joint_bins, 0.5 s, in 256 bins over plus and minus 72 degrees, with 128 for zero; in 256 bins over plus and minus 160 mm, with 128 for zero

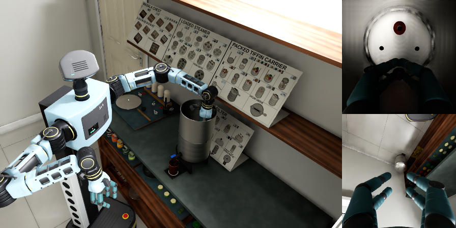R joints 87 90 -69 136 -89 91 137, 384 -309 357, 29 0 -96, 0 100 0, 30, tips 18 -23 131, 19 23 131, -19 23 131, -19 -24 131. L joints 110 44 -117 63 -71 88 121, 569 355 316, -4 -1 -100, -28 96 0, 0, tips 18 6 130, 19 -7 130, -19 -14 131, -19 14 131. Torso joints 840. Base. Camera 842 -807 1317, -30 73 -62, 91 41 5

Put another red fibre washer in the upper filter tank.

128 128 128 128 128 128 128 69 128 128 128 128 128 128 128 128 128 128 128 128 126 128 128 129 127 126 128 0 128 128 128 128 128 128 128 128 128 128 128 128 128 128 128 128
